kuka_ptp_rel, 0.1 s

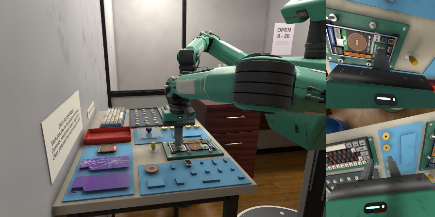R joints 132 51 -123 124 -68 78 -118, 458 -236 117, 0 0 -100, -2 100 0, 36. L joints 102 16 -102 98 100 -79 -9, 541 -13 31, 1 -1 -100, 100 2 1, 0. Torso joints 464. Base. Camera 692 735 377, -12 -95 -27, -99 13 -1

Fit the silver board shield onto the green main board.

R: PTP_REL {A1 0.07, A2 0.05, A3 0.02, A4 0.12, A5 0.00, A6 0.01, A7 0.08}
L: PTP_REL {A1 0.36, A2 0.09, A3 0.36, A4 0.11, A5 0.33, A6 -0.40, A7 0.03}
L: GRIP(0.4)
